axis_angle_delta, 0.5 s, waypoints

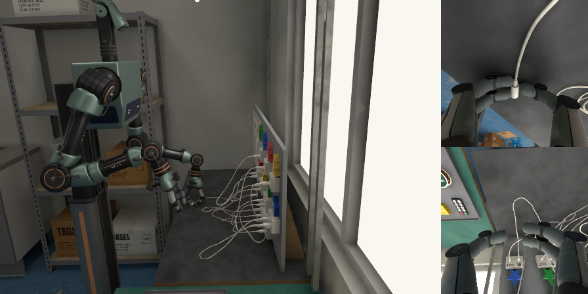R 332 -262 219, 38 0 -93, 0 100 0, 22, tips 0 -20 129, 12 19 131, -12 19 131. L 319 219 2, -12 -23 -97, 88 -48 0, 9, tips 0 15 130, 12 -10 130, -12 -12 131. Base. Camera 495 -1320 740, -1 96 -27, 100 0 -3

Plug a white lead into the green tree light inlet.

right position: 0.1 0.0 0.0; rotation: -0.72 0.64 0.26 0.3; gripper: 2.2; thumb: 0.0 0.0 0.0; index: 0.0 0.0 0.0; middle: 0.0 0.0 0.0
left position: 0.0 0.0 -0.2; rotation: -0.98 0.16 -0.14 0.2; gripper: 0.0; thumb: 0.0 -0.8 -0.5; index: 0.0 0.7 -0.2; middle: 0.0 0.6 -0.3
base: 0.0 0.0 0.0
